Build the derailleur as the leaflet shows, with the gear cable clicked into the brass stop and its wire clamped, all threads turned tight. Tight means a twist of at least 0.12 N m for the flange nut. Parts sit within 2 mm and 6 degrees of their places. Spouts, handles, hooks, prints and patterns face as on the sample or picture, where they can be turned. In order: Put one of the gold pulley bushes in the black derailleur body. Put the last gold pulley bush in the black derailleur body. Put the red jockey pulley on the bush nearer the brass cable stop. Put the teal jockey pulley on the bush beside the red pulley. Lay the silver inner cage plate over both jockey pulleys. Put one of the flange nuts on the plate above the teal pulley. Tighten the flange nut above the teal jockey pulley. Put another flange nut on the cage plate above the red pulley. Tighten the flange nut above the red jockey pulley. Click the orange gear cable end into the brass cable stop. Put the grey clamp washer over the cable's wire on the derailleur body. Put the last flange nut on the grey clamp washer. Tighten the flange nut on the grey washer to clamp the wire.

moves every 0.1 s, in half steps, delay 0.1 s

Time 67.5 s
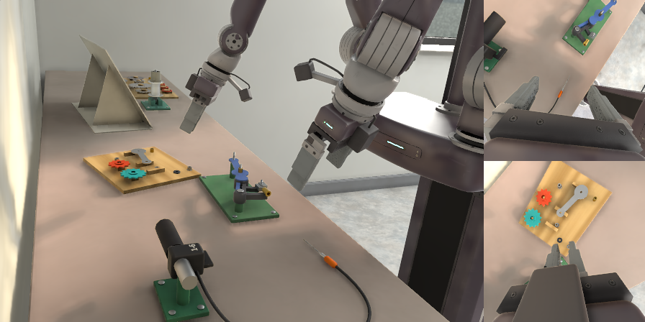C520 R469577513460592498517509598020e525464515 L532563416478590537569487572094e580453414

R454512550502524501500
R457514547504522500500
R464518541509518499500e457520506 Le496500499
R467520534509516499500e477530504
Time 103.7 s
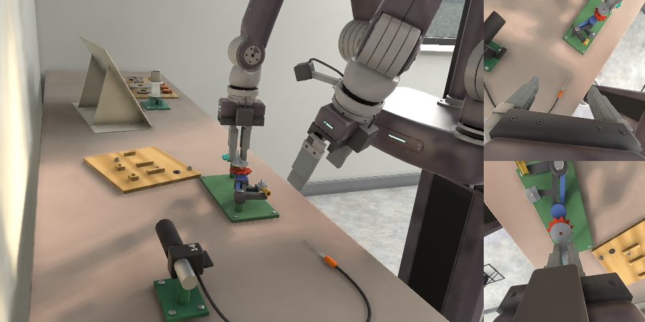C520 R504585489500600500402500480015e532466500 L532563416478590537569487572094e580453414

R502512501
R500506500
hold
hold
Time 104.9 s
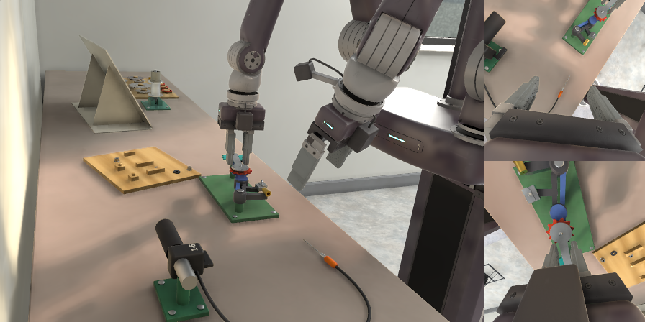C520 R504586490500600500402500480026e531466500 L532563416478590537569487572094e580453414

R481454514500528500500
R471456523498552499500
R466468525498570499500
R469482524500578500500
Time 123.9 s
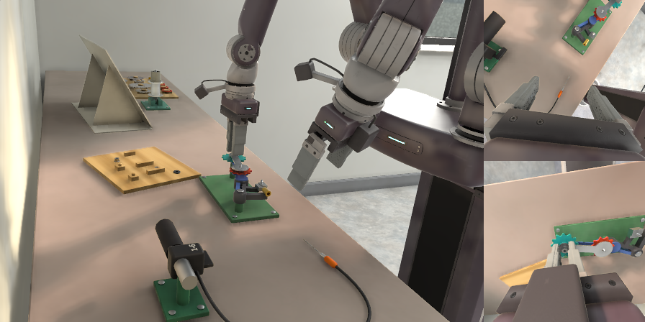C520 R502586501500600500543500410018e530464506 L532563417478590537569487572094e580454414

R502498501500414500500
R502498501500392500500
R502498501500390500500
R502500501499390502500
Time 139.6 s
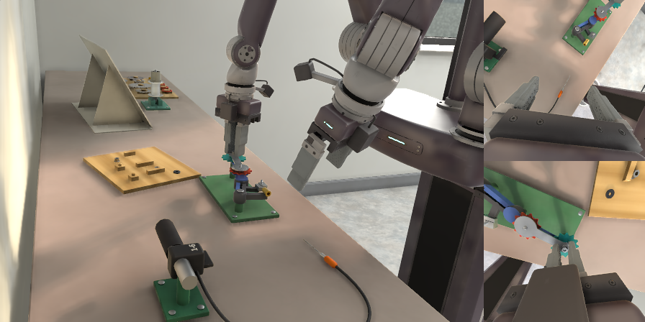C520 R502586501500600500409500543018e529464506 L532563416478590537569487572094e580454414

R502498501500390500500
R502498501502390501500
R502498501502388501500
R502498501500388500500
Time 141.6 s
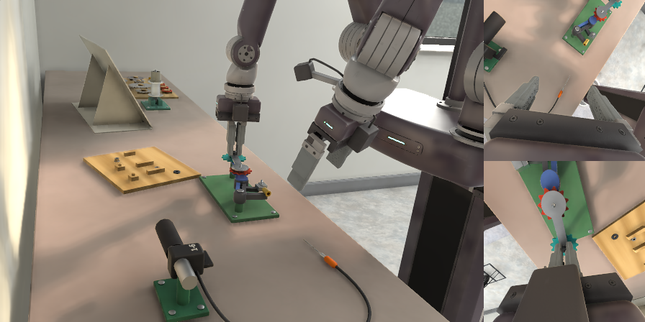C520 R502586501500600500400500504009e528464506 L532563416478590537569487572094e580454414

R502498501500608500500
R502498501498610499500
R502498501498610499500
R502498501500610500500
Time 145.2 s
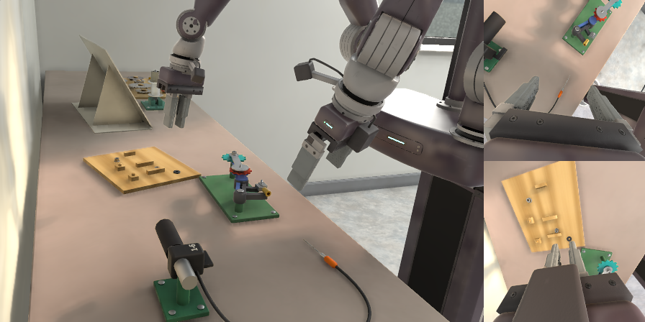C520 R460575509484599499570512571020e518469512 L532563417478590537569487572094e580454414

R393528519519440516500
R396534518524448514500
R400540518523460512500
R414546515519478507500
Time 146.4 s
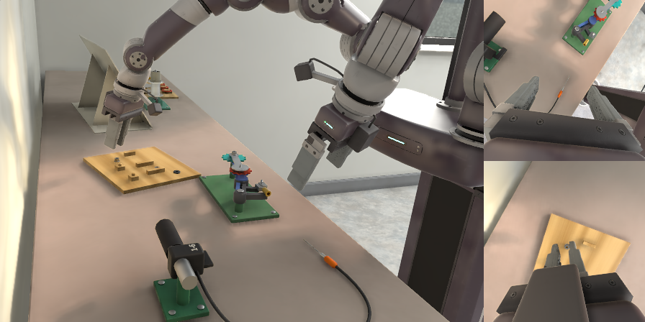C520 R428591515473596510535500594020e500495512 L532563417478590537569487572094e580453414

hold
R502498501
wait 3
R503516503
R502532505500498500500
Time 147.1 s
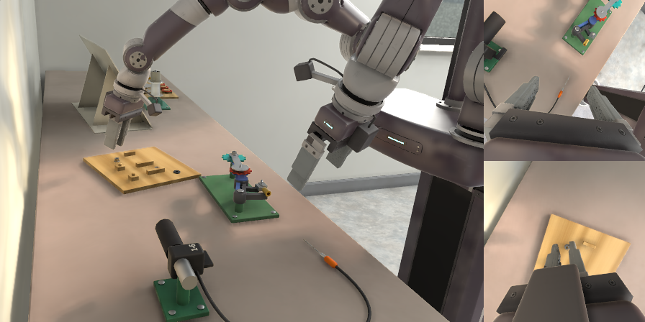C520 R428592515473596510535500594020e500496512 L532563417478590537569487572094e580453414

R502536505
R501528503
R502520501
R503512499
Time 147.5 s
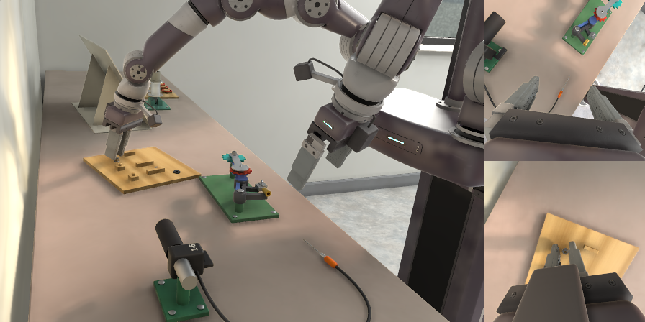C520 R428599516473596510534500594020e499501512 L532563417478590537569487572094e580453414

R503504499
hold
R502498501500500500480
hold
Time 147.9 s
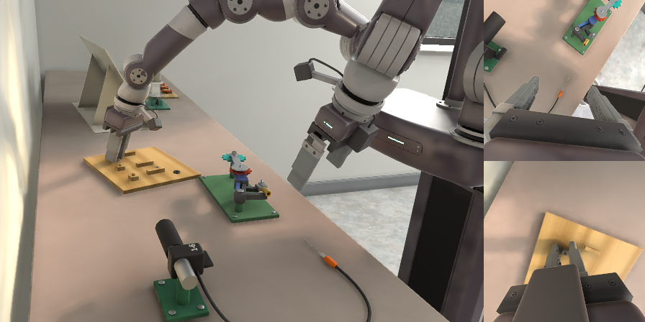C520 R428600516473596510534500594009e499502512 L532563417478590537569487572094e580453414

hold
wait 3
R505480498
R510460496499498502500
R531438487497496501500
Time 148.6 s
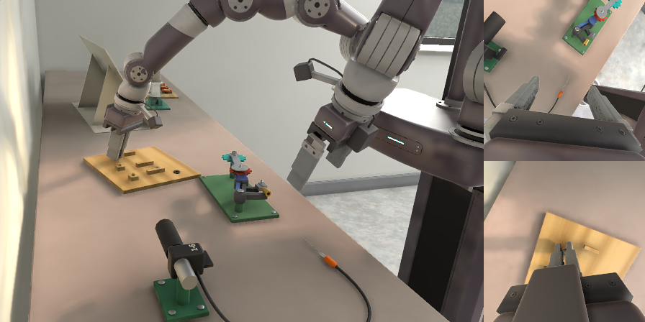C520 R429596516472596510534500594009e500498512 L532563417478590537569487572094e580453414

R555428475494492500500
R574430465492484499500
R587442462493478497500
R594456460494476498500
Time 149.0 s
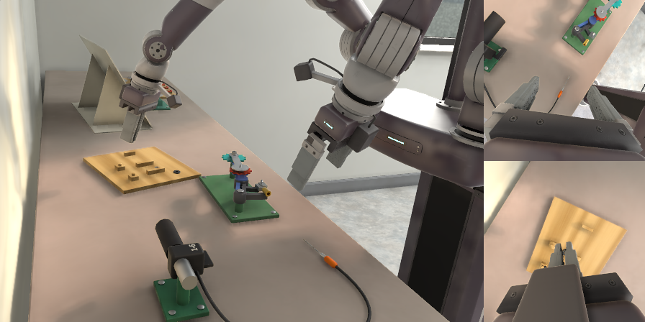C520 R442582509471596502524505597009e510479511 L532563417478590537569487571094e580453414

R597466457497472497500
R600474456501470498500
R602480455503468499500
R602484455504466500500
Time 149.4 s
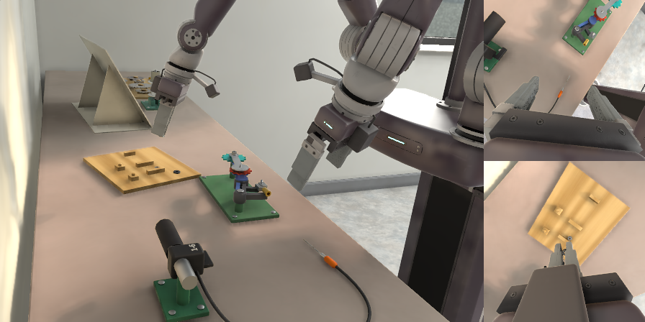C520 R463577500471596496503505600009e522467508 L532563417478590537569487571094e580454414

R602488455504466500500
R603494453504464500500
R601498452504464500500
R601502452504462501500
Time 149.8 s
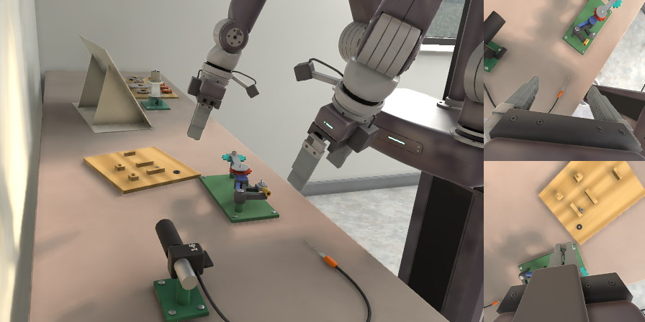C520 R483575490471596492478501598009e534460504 L532563416478590537569487571094e580454414

R601506452504462501500
R593514458502468501500e545500484 Le498500499
R578520462501476498500
R552520473501486498500
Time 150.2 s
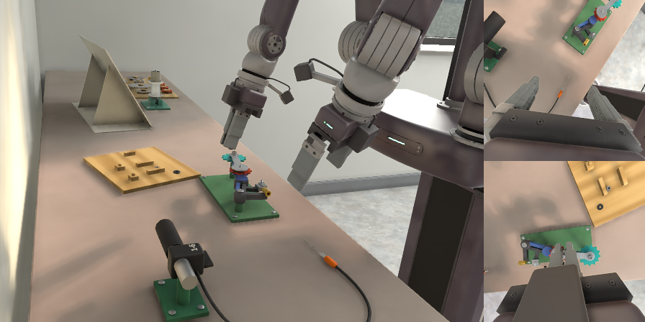C520 R501577482473595487456500590009e542459502 L532563416478590537569487572094e580453414

R528516485501492498500
R509512493
R503506497
hold
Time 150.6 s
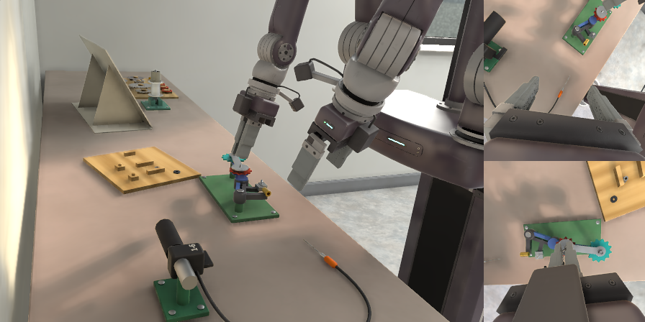C520 R504580480474596487453500588009e542461500 L532563416478590537569487572094e580453414

Re507504503 Le498500499
hold
hold
hold
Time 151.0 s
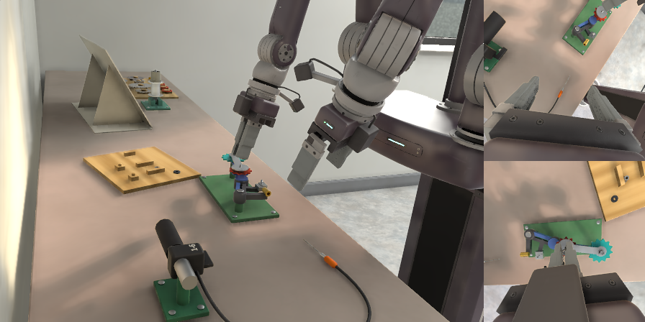C520 R504580480474596487453500588009e543461500 L532563416478590537569487572094e580453414

R498506499e486502492
R496512500e475506488 Le500500500
R496514500
R500514500
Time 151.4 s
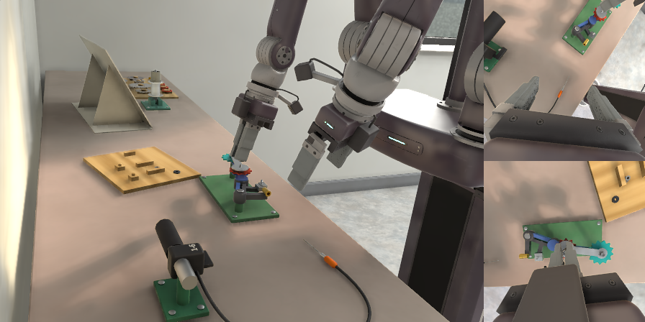C520 R503582480474596487453500588009e539462498 L532564416478590537569487572094e580453414

R502512501
R502510501
hold
hold
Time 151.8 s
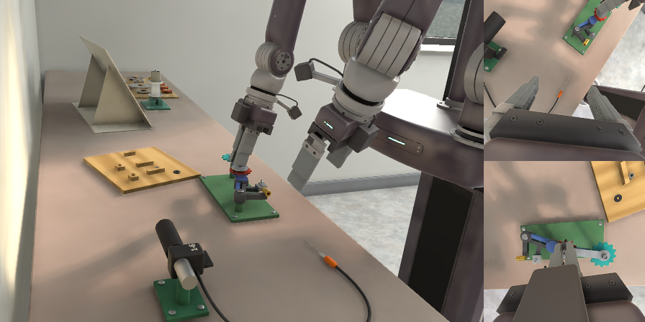C520 R503584480474596487453500588009e538463497 L532563416478590537569487572094e580453414

hold
R502500501499500502511
R502500501500500500500
R504498501504500491500e488494493 Le502500501
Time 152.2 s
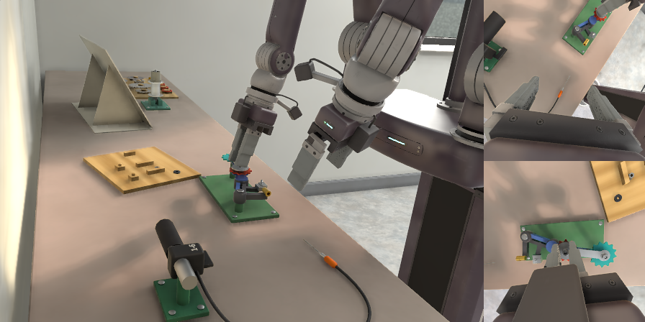C520 R504585480474596487453500588020e538464497 L532563416478590537569487572094e580453414

R506498502509500482500e475490488 Le504500501
R507498503512500477500
R507500503515500474500
R509498504514500476500
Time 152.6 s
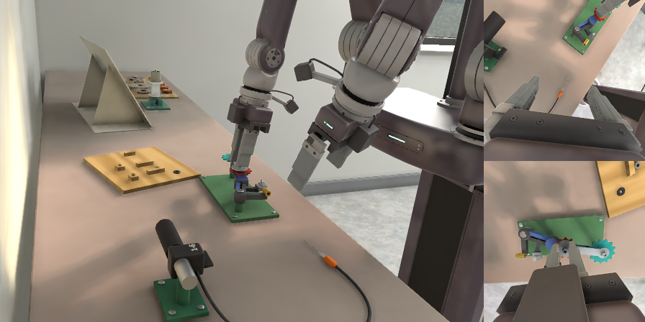C520 R505584480490599495453500588020e533463495 L532564416478590537569487571094e580454414

R509498506513494479500
R505498504507462488500
R502498501504426495500
R502498501500408500500
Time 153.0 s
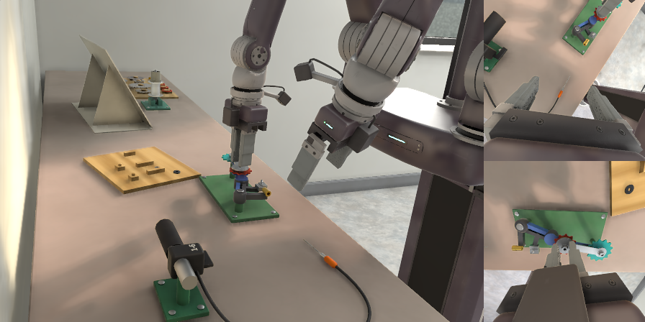C520 R505584481500600500431500573020e531464494 L532563416478590537569487572094e580454414

R502498501500404500500
R502498501500406500500
R502498501501404503500
R502498501501404503500
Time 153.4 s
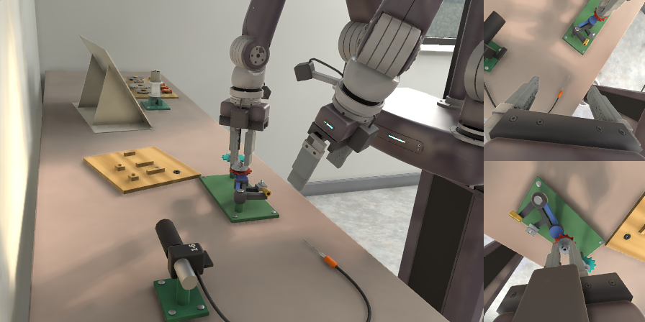C520 R505584481500600500401500512020e531463494 L532563416478590537569487572094e580454414

R502498501500404500500
R502498501500404500500
R501498503500404500500
R501498503499404502500
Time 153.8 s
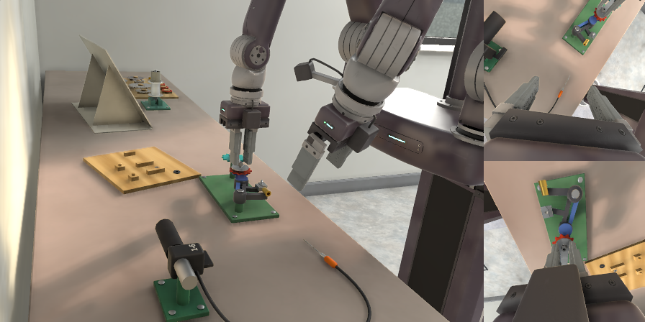C520 R505584481500600500416500445020e531463494 L532563416478590537569487572094e580454414

R502498501499410502500
R504500501502442501500
hold
R502502501
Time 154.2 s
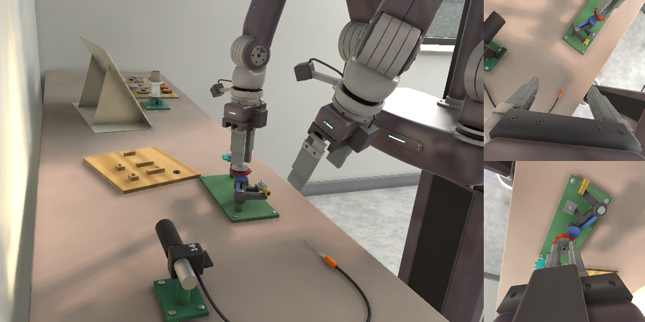C520 R505584481500600500447500415020e531464494 L532563416478590537569487572094e580454414

hold
hold
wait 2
R501500503
R501502503500500500480
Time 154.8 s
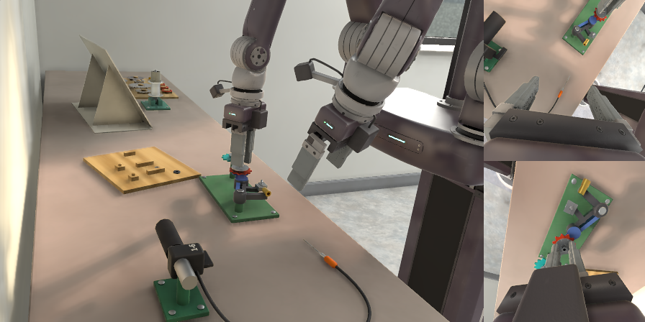C520 R505585481500600500446500416020e531464494 L532563416478590537569487572094e580454414

hold
hold
hold
R504498501497506501500
R504500501497542501500
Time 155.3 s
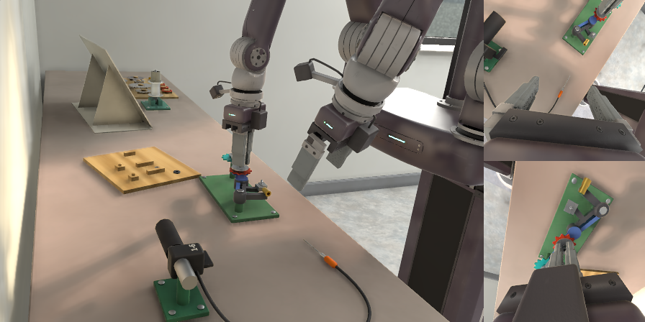C520 R505585481500600500446500416009e531464494 L532563416478590537569487572094e580454414

R504500501500582500500
R504500501501602498500
R502500501499606497500
R502500501499606497500
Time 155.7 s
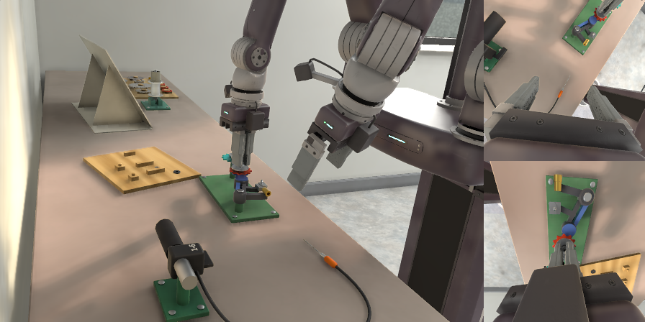C520 R505585481499600500409500459009e531464494 L532563416478590537569487572094e580454414

R502500501500606500500
R502500501500606500500
R502500501498606499500
R502500501498608499500
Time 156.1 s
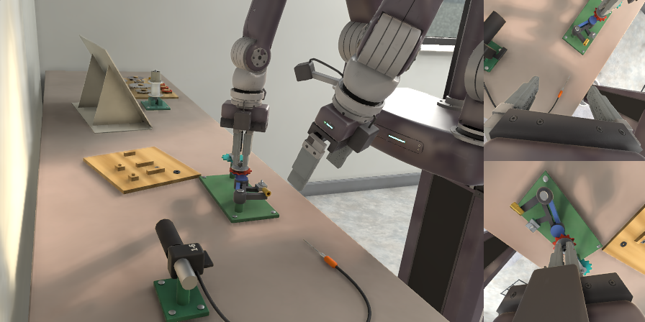C520 R505585481500600500406499534009e531464494 L532563416478590537569487572094e580454414

R502500501498606499500
R502500501498606499500
R502500501498606499500
R502500501498606499500
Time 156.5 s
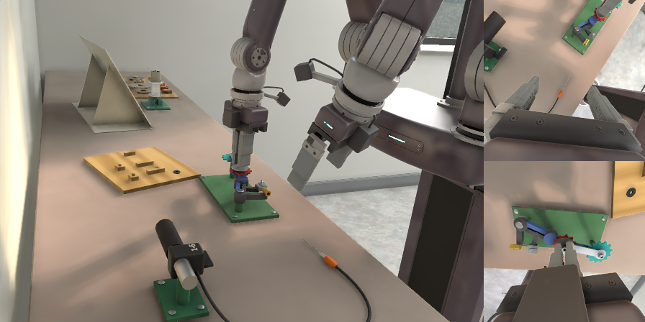C520 R505585481500600500457499590009e531464494 L532563416478590537569487572094e580454414

R502500501498606499500
R502500501498606499500
R502500501498606499500
R502500501498606499500
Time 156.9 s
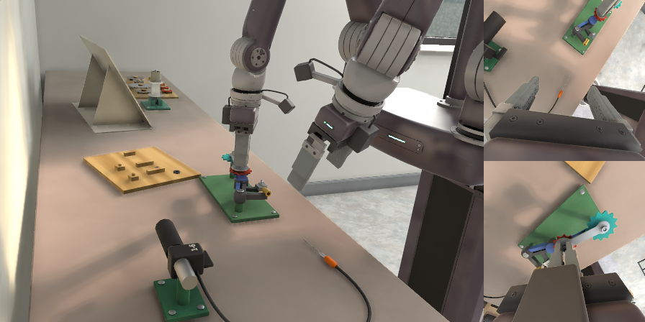C520 R505585481500600500532500595009e531464494 L532563416478590537569487572094e580454414

R502500501500606500500
R504500501500606500500
R504500501498606499500
R504500501498608499500
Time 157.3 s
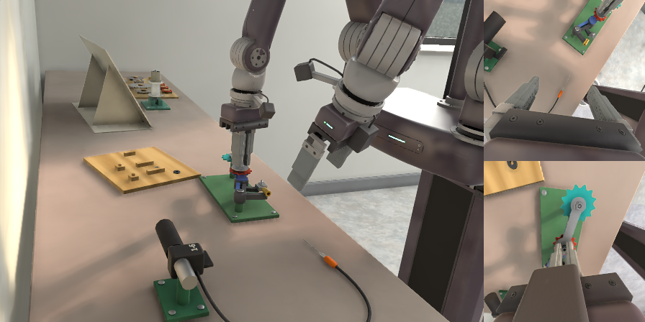C520 R505585481500600500589500546009e531464494 L532563416478590537569487572094e580454414

R504500501500608500500
R504500501500606500500
R504500501498604499500
R504500501498606499500
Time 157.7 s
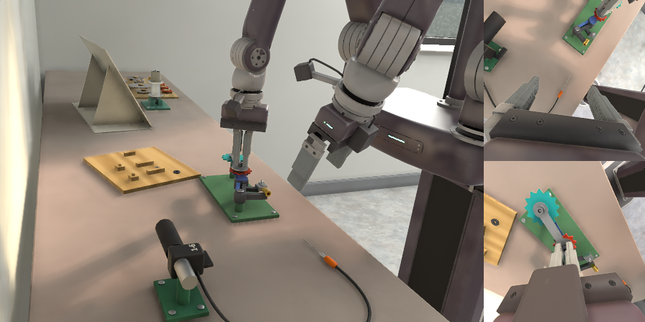C520 R505585481500600500595500470009e531464494 L532563416478590537569487572094e580454414

R504500501498600499500
R504500501501562498500
R504500501501522498500
hold
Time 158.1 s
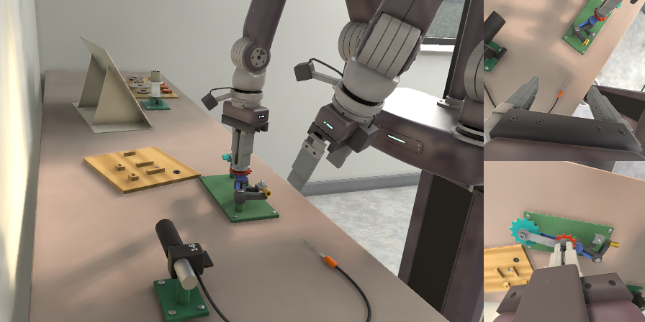C520 R505585481500600500565500424009e531464494 L532563416478590537569487572094e580454414

hold
R504500501500500500510
R504500501500500500509
hold
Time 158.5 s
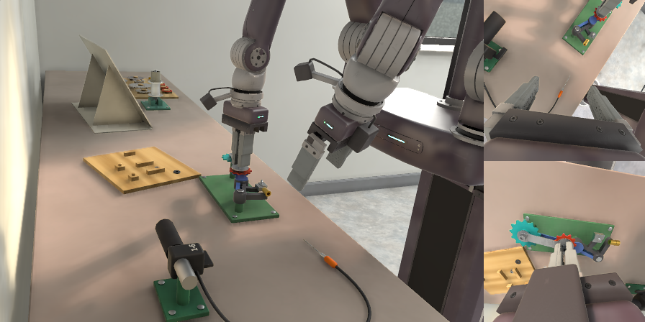C520 R506585481500600500564500423019e531464494 L532563416478590537569487572094e580454414

hold
R500498500500474500500
R500498500500432500500
R502498501500400500500
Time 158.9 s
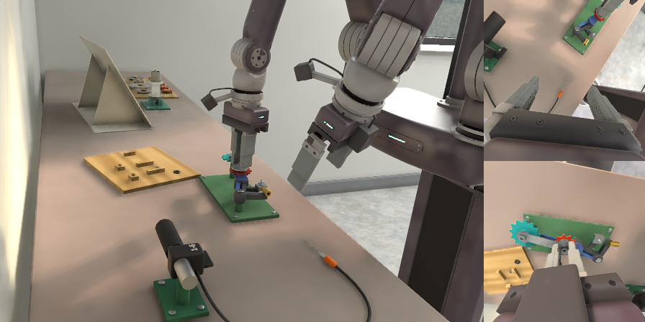C520 R506585481500600500573500432018e531464494 L532563416478590537569487572094e580454414

R501498503500390500500
R501498503499390502500
R502498501499390502500
R502500501502390501500
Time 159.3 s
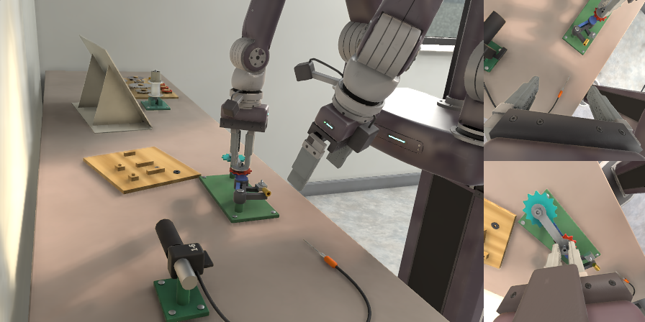C520 R505585481500600500600500505018e531464494 L532563416478590537569487572094e580454414

R502500501502390501500
R502498501500390500500
R502498501500390500500
R502498501500390500500
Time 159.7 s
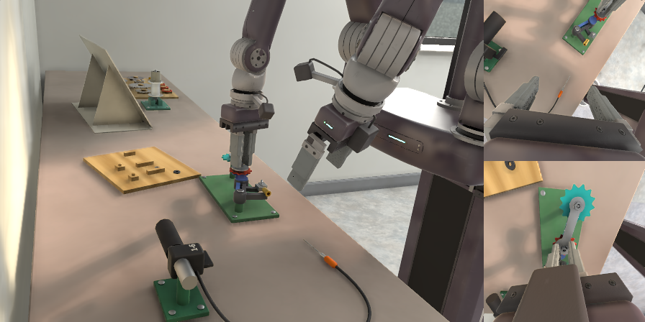C520 R505585481500600500566500575018e531464494 L532563416478590537569487572094e580454414

R502498501500388500500
R502498501499390502500
R502498501501390503500
R501498503502390501500
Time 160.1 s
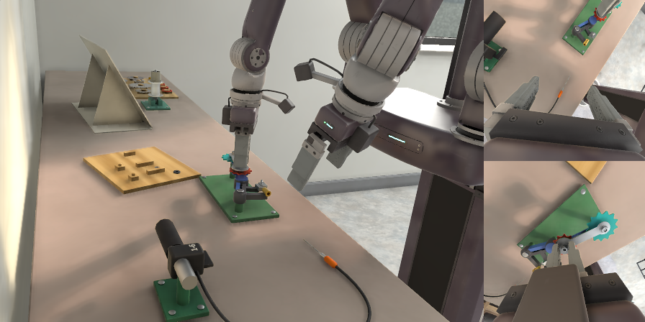C520 R506585481500600500492500600018e531464494 L532563416478590537569487572094e580454414

R502498501502388501500
R502498501500388500500
R502498501500390500500
R501498503500390500500
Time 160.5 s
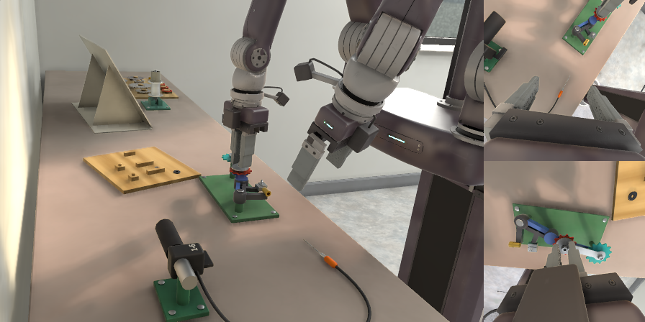C520 R506585481500600500423500563018e531464494 L532563416478590537569487572094e580454414

R502500501501388503500
R502500501501388503500
R502498501500388500500
R502498501500390500500
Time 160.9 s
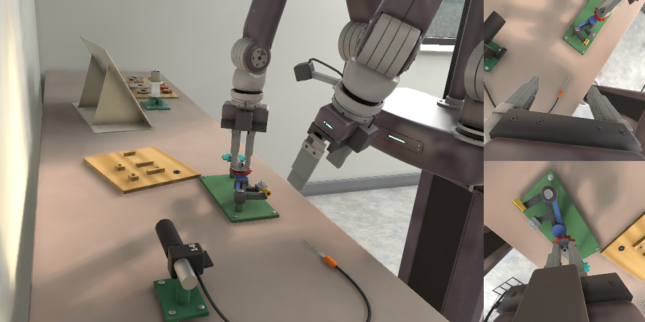C520 R506585481500600500401500487018e531464494 L532563416478590537569487572094e580454414

R502498501500390500500
R502498501501390503500
R501498503501390503500
R502498501500414500500
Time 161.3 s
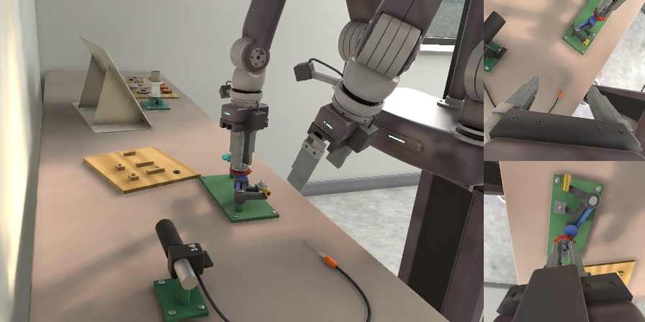C520 R505585481500600500440500420018e531464494 L532563416478590537569487572094e580454414

R502498501500456500500
hold
hold
R502498501500500500482
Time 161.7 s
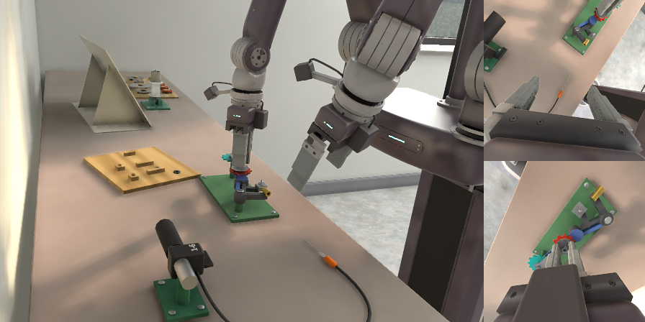C520 R505585481500600500466500406018e531464494 L532563416478590537569487572094e580454414

hold
hold
hold
R502500501500526500500
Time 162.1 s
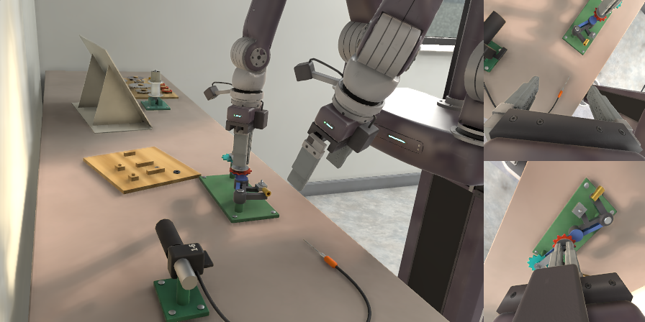C520 R505585481500600500466500406009e531464494 L532563416478590537569487572094e580454414

R501500503500568500500
R501500503498598499500
R501500503498610499500
R501500503500612500500
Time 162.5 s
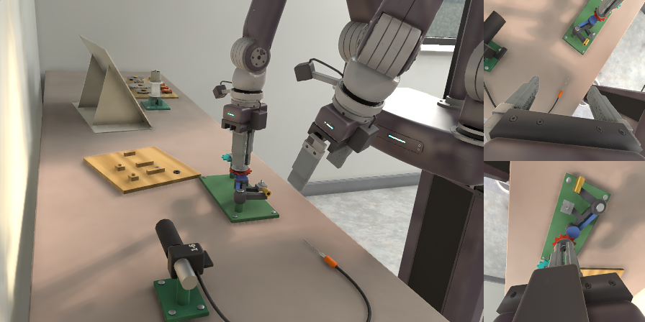C520 R505585481500600500424500434009e531464494 L532563416478590537569487572094e580454414

R501500503500610500500
R501500503500610500500
R503500503498610499500
R503500503498612499500
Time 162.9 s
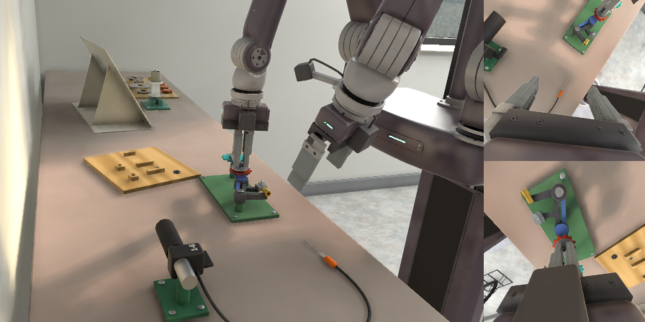C520 R505585481499600500400499509009e531464494 L532563416478590537569487572094e580454414

R503500503499612497500
R503500503501610498500
R504500501501612498500
R504500501498612499500
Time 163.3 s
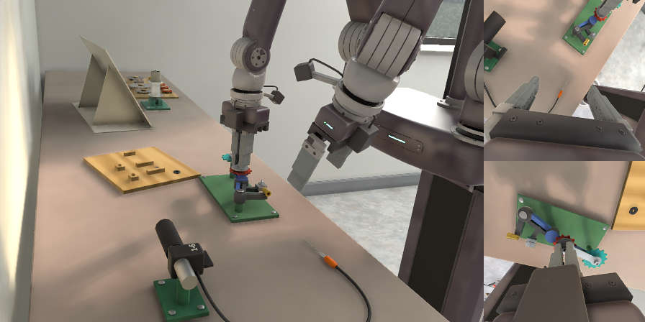C520 R505585481500600500438499578009e531464494 L532563416478590537569487572094e580454414

R504500501498610499500
R504500501498610499500
R504500501499610497500
R504500501499612497500
